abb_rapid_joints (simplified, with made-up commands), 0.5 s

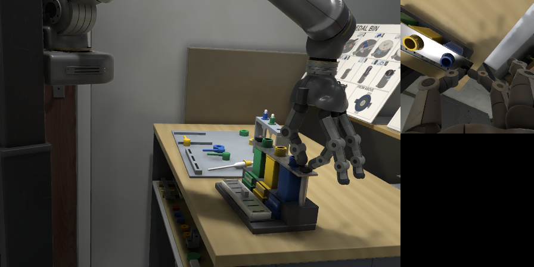R joints 68 56 -4 66 -15 68 -3, 291 -656 982, -1 0 -100, 5 -100 0, 5, tips 0 -18 173, 30 96 176, 0 10 175, -30 95 176. Torso joints 867. Base. Camera -450 -1146 1234, 64 73 -24, 76 -65 6
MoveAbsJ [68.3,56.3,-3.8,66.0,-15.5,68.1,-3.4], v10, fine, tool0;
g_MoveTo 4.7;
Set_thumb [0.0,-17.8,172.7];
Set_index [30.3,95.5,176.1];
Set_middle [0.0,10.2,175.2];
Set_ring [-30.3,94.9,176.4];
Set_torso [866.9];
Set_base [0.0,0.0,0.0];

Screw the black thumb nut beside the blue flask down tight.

MoveAbsJ [66.5,56.9,-7.0,66.2,-11.6,67.4,10.0], v30, fine, tool0;
g_MoveTo 0.0;
Set_thumb [0.0,-3.8,167.0];
Set_index [30.3,95.4,176.1];
Set_middle [0.0,-15.8,160.5];
Set_ring [-30.3,94.5,176.6];
